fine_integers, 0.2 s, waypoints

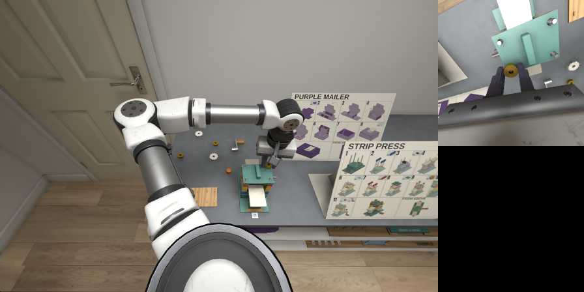R 596 -175 154, 0 0 -100, 12 99 0, 26. Base. Head 0 50. Camera 247 0 672, 64 0 -77, 0 -100 0
59601,-17518,15429,1911,31337,-14,2610,0,0,0,9,8739

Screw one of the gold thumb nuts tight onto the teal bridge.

59602,-17517,15441,9436,29947,-22,2018,9,17,-1,14,8732
